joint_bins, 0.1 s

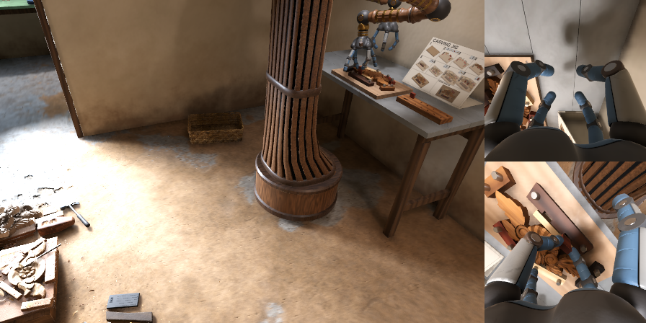R joints 12 71 -115 116 66 -90 20, 385 32 96, -1 -23 -97, -2 97 -23, 19, tips 0 -18 178, 116 0 177, 0 21 178, -116 0 177. L joints 44 71 -99 95 70 -83 -80, 687 194 142, 0 0 -100, 70 71 0, 67, tips 0 43 179, 43 0 179, 0 -44 179, -44 0 179. Torso joints 465. Base. Camera -1059 -1568 808, 31 75 -58, 93 -37 1

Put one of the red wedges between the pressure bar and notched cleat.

127 127 128 127 128 128 128 6 128 128 128 128 128 128 128 128 128 128 128 128 128 128 128 128 128 128 128 88 128 128 128 128 128 128 128 128 128 128 128 128 128 128 128 128
